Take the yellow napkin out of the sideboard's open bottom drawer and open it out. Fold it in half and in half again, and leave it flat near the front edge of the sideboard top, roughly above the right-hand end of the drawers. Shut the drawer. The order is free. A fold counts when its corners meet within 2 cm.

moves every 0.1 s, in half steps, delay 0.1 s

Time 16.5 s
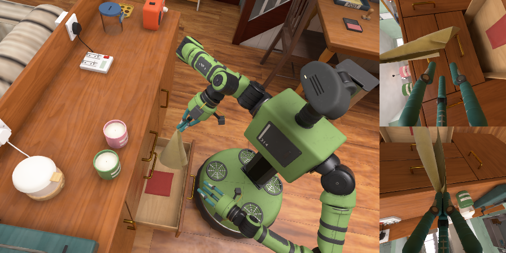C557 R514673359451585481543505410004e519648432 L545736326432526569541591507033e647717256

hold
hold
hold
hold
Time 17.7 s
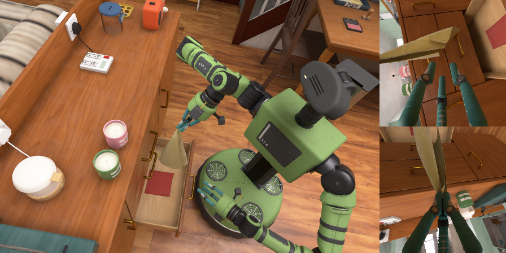C557 R514673359451585481543505410004e519648432 L545737326432526569541591507033e647717256

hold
L488500515504488500500
L480500534510478499500e494540535
L470496554516470498500
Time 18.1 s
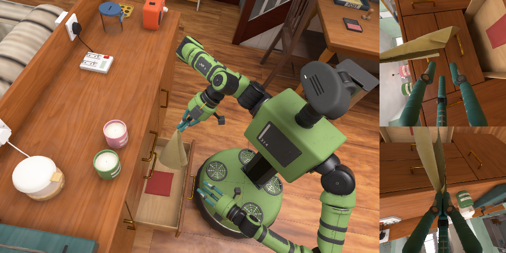C557 R514673359451585481543505410004e519648432 L544737328429525566541591510033e646718257

R500500500 L464494560518464498500
L460496557518458498500
L458498555520454498500
L463498546518458498500
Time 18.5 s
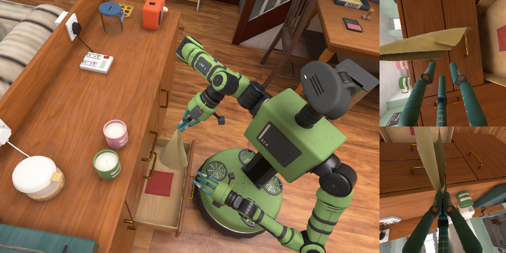C557 R514673359451585481543505410004e519648432 L537736339416519550537588530033e648737280

L470500539514466497500
L480500524508476497500
L489502513
L496500504502494500500
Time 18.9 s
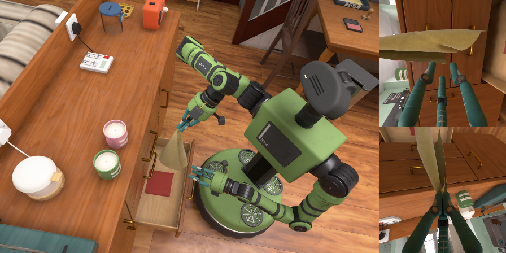C557 R514673359451585481543505410004e519648432 L534736343410518540534585539033e650745301

hold
hold
hold
hold
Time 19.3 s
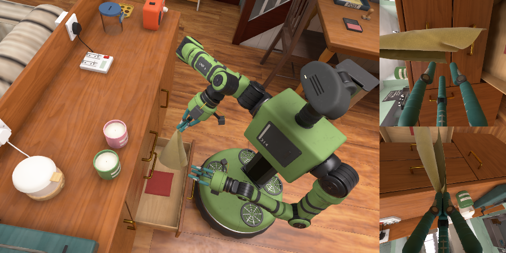C557 R514673359451585481543505410004e519648432 L534736343410518539534585540033e650745302

L494502503
L473506507
L447510514
L435512517
L440512519
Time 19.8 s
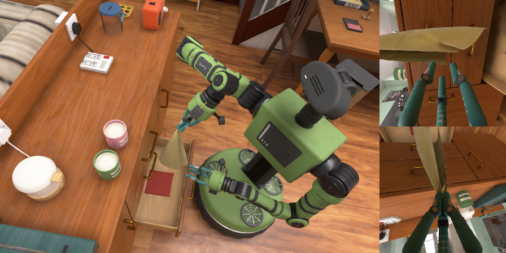C557 R515673359451585481543505410004e519648432 L529737345410517539534585540033e644745304

L456510517
L469506513e468496505
L483504508
hold
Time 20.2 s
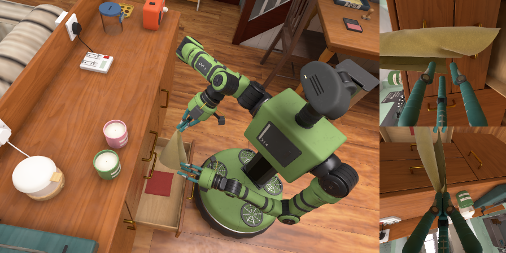C557 R514673359451585481543505410004e519648432 L522738348410518539534585540033e638745306

hold
L500500500
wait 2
L500500500500500500467
hold
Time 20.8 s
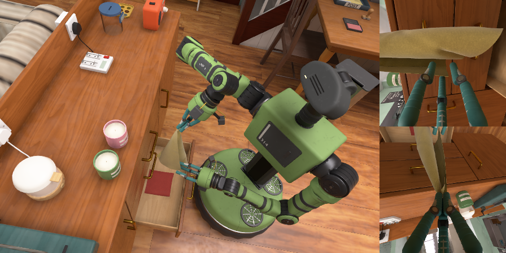C557 R514673359451585481543505410004e519648432 L521738348410518539534585540033e638745306

hold
hold
hold
hold
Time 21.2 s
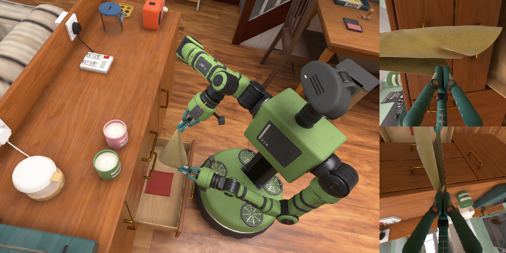C557 R514673359451585481543505410004e519648432 L521738348410518539534585540004e638745306

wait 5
R488484505515482504500 L500476498500502500500
R479468510529462511500e506484501 L498452496500504500500
R469454515542446516500e513472505 L497430494500506502500
R468452518546442517500e519462510 L495426494
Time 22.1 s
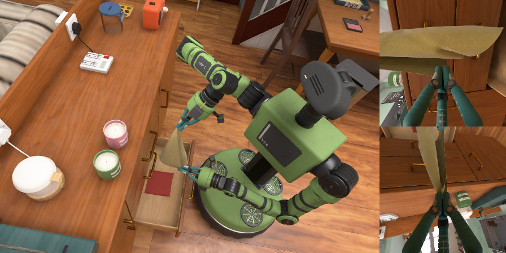C557 R512669361450585483557518420004e520646432 L521733347410518541535585539004e635744304

R468452520546440519500e521462510 L498426496500506502500
R468452518546440519500e519466510 L496426496
R468452518546440517500e519468508 L497428494502506500500
R468452518548440517500e519470508 L495428494502506502500
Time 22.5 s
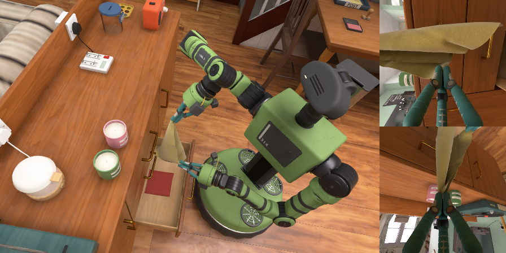C557 R507661364447584488576542451003e523640434 L520720347411517543535585538004e630743302

R468452518548440517500e523468512 L497428494500506502500
R468452518548440519500e519474510 L496428496500506502500
R466452518546440519500e515482508 L497426494500506502500
R466452520546440519500 L495426494
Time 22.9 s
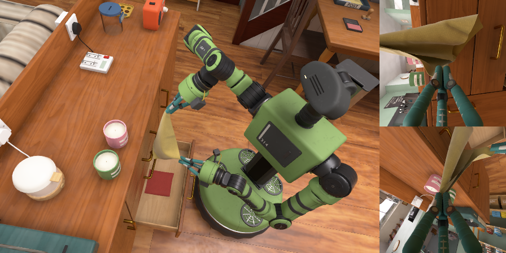C557 R502655366443582491582556486003e526636435 L520710346413516546535586538004e623740299

R466454518546438517500 L497428494500506500500
R468454518548438517500 L495428494500506500500
R468452520548440517500 L495426494500506500500
R466452520548440519500 L495426494502506502500
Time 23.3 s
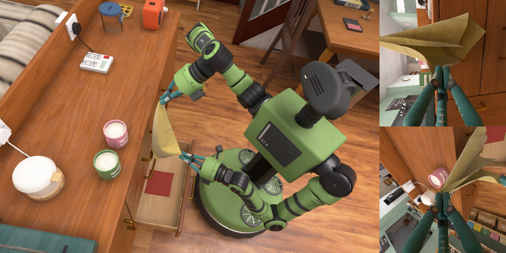C557 R496646370438578492572561535003e527635436 L519697345414516549537586536004e614736297

R464450520548440519500 L494422497
R460452520548440517500 L492418497502506502500
R454450523548440517500e507496509 L490412499e438452485
R448448526548440517500e509494509 L486406500502506504500
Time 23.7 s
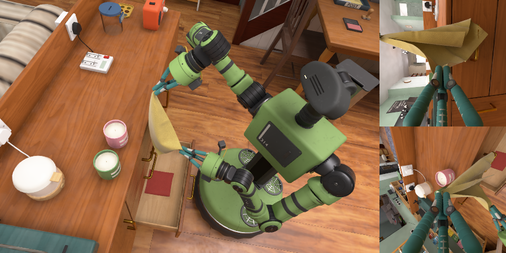C557 R490639373434575491551553567003e528635436 L518685344416514552537585536004e605730295

R439446531548442519500 L480396504
R429446534548444519500 L473386507505504506500
R418448539546452517500 L463374512505504508500e420414503
R408452540542460514500 L456370517507504507500e425398490
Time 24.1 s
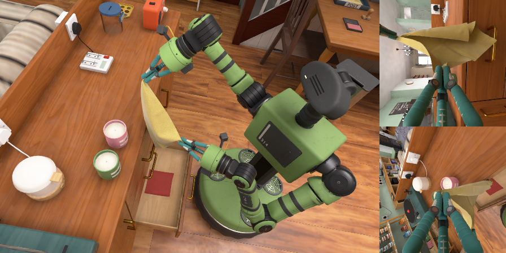C557 R480630378431571488521535591003e529634437 L514668345417512554536586537004e593718295

R400458543533472511500 L450366521507502509500e431384477
R396462543527482509500 L446366526509500509500e440372468
R394466544523488510500 L443368528509500511500e449368473
R392468544523490512500 L439370529511500511500e458366480
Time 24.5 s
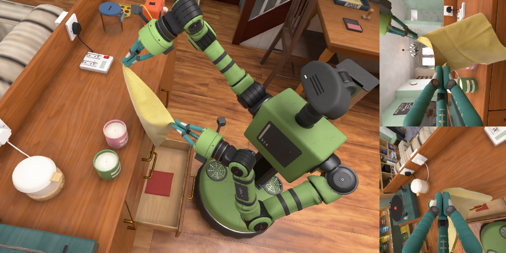C557 R464623385429570491504517598003e528632434 L506646349417506555533586540004e582698291

R388472542522490514500 L431376528511500509500e465364494
R384478541520492516500 L425390528511500507500e474364501
R381488535514494521500 L414414527509502505500e481374508
R380500529511498525500 L404442524508502503500e488386521
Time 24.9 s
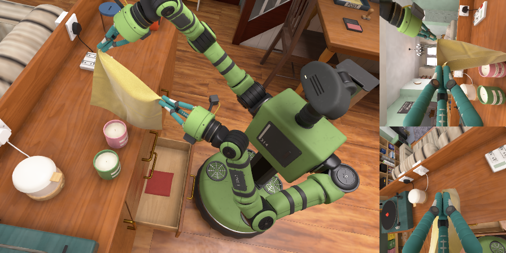C557 R446618393425566494498506600003e526630427 L495626354417499556530585545004e577675291

R380512525507500529500 L395466519508502501500e490400537
R384520523505502532500 L393482515508502499500e488412560
R399518519503502530500 L407490512506502499500e489424568
R421516516503502524500 L426496508504502500500e493444569
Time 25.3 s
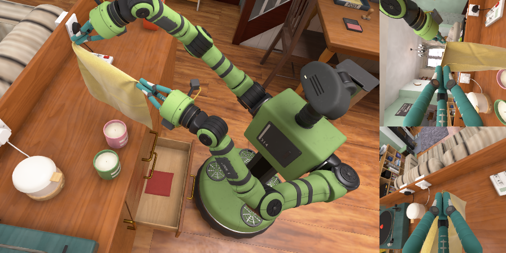C557 R427620397416554497497501600003e523633424 L478620358419497558531583547004e575659299

R451510511 L456496501
R475506507501502508500 L479498494
hold
hold
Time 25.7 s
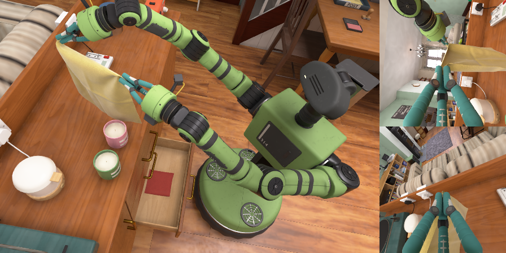C557 R419621398412547497497500600003e521635423 L470619360419497559531582548004e575654306

hold
hold
hold
hold
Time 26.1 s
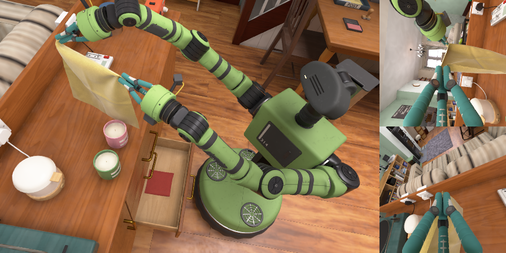C557 R419621398412547497497500600003e521635423 L470619360419497558531582548004e575654306

hold
R499538506501502490500 L501536494e499522470
R501574510502502480500 L504572498498500502500e499544452
R511598523505502467500 L515600512490504503500
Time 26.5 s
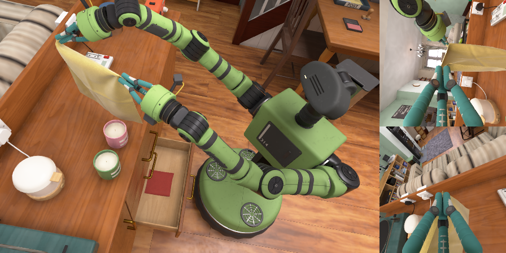C557 R419625398414550497497500600003e521636423 L471623360419497558531582548004e575657304

R520602540506504461500 L528602533483510506500
R534592557507504457500 L544594554475514509500
R543582568507506457500 L553584563471516511500
R548578569508504459500 L555582566469516511500
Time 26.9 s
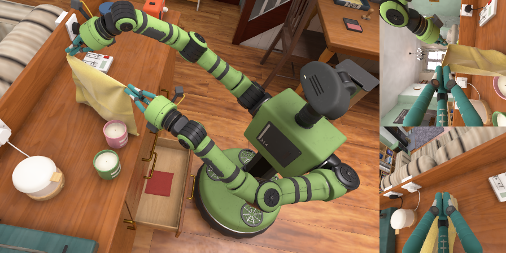C557 R423639404425566500498498600003e521639426 L475636366422500562530587538004e575665297

R545580568508504459500 L553584565469516511500e504534481
R545582568506504461500 L551586567469516513500e502530484
R545582566506504463500 L553586567471518513500
R545580566505502467500 L553586567471518513500
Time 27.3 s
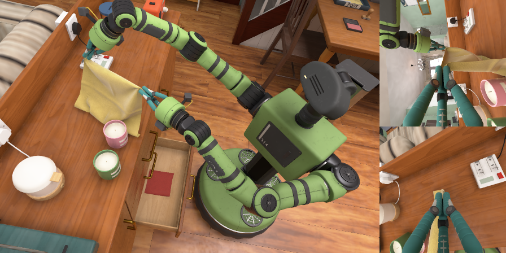C557 R430651415441581504499495600003e521642431 L483649377427505568526594520004e575670295

R547582563505502473500 L551588565471518513500
R547582563506502479500 L549590563471518515500
R547584561504502483500 L549592563473518515500
R545584562505502487500 L549592563473520515500
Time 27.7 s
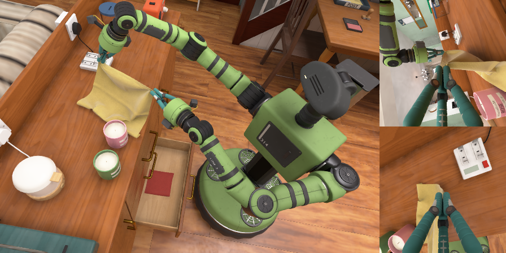C557 R439666426454589507500492600003e523649440 L492665389434512574518598501004e575676296

R545586562505502491500 L551592563473520515500e499524510
R545586560505502493500 L549592563475520515500e499520512
R545586560506502495500 L549592561475518515500e498520516
R545586560 L547594561478518516500e498524520
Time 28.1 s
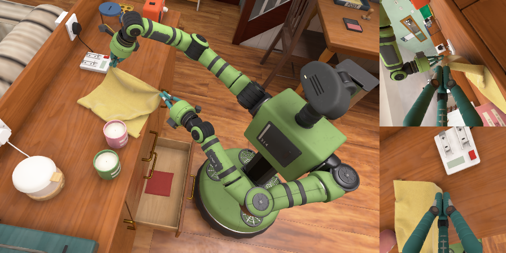C557 R445678435458590510500489599003e529659451 L499678398440516578510599487004e575680298

R544584556506502497500 L544590558478518516500e498526522
R537574548 L540580550481518514500e500532522
R530558537504500498500 L532562539485514510500e500524518
R518534522 L521540524490508505500e501516512
